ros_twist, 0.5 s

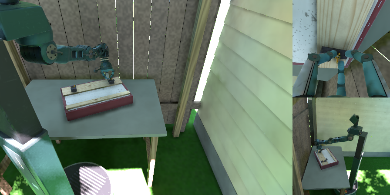R 630 122 114, 22 4 -98, 75 64 20, 27, tips 0 -22 152, 18 11 152, -19 11 153. Base. Camera -319 -678 819, 73 35 -59, 46 -89 5

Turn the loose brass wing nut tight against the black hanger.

twist: {linear: {x: 0.017, y: -0.005, z: 0.001}, angular: {x: 0.45, y: 0.05, z: -1.82}}
gripper: {position: 0.027}
thumb: {thumb_x: 0.000, thumb_y: 0.000, thumb_z: 0.000}
index: {index_x: 0.000, index_y: 0.000, index_z: 0.000}
middle: {middle_x: 0.000, middle_y: 0.000, middle_z: 0.000}
cmd_vel: {linear: {x: 0.000, y: 0.000}, angular: {z: 0.000}}
